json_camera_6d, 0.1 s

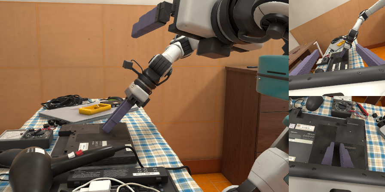R -119 100 874, -65 76 3, -16 -17 97, 20. L 51 -105 511, -37 -4 93, 91 17 37, 128. Camera 293, 0 -99 -17
{"right": {"position": [-0.119, 0.100, 0.874], "rotation": [-0.741, -0.631, -0.228, -0.155, -0.170, 0.973], "gripper": 0.020}, "left": {"position": [0.051, -0.105, 0.511], "rotation": [0.172, -0.985, 0.031, 0.912, 0.171, 0.374], "gripper": 0.128}}

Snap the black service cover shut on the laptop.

{"right": {"position": [-0.117, 0.096, 0.875], "rotation": [-0.759, -0.610, -0.227, -0.156, -0.168, 0.973], "gripper": 0.020}, "left": {"position": [0.048, -0.104, 0.511], "rotation": [0.168, -0.985, 0.031, 0.913, 0.168, 0.373], "gripper": 0.128}}
